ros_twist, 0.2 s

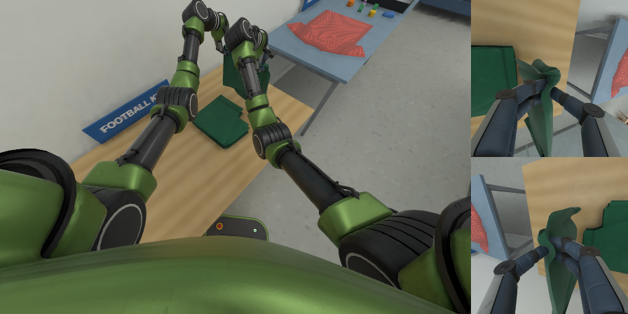R 792 -36 327, 35 -25 -90, -74 51 -43, 0, tips 0 -8 142, 12 7 145, -12 6 145. L 906 130 326, 35 -24 -90, 72 -55 43, 0, tips 0 7 142, 12 -9 145, -12 -11 144. Base. Camera 100 8 773, 45 5 -89, 11 -99 0

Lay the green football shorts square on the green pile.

right_twist: {linear: {x: 0.015, y: 0.020, z: 0.000}, angular: {x: 0.00, y: -0.01, z: 0.02}}
right_gripper: {position: 0.000}
right_thumb: {thumb_x: 0.000, thumb_y: 0.000, thumb_z: 0.000}
right_index: {index_x: 0.000, index_y: 0.000, index_z: 0.000}
right_middle: {middle_x: 0.000, middle_y: 0.000, middle_z: 0.000}
left_twist: {linear: {x: 0.011, y: 0.021, z: -0.003}, angular: {x: 0.00, y: 0.00, z: 0.00}}
left_gripper: {position: 0.000}
left_thumb: {thumb_x: 0.000, thumb_y: 0.000, thumb_z: 0.000}
left_index: {index_x: 0.000, index_y: 0.000, index_z: 0.000}
left_middle: {middle_x: 0.000, middle_y: 0.000, middle_z: 0.000}
cmd_vel: {linear: {x: 0.000, y: 0.000}, angular: {z: 0.00}}
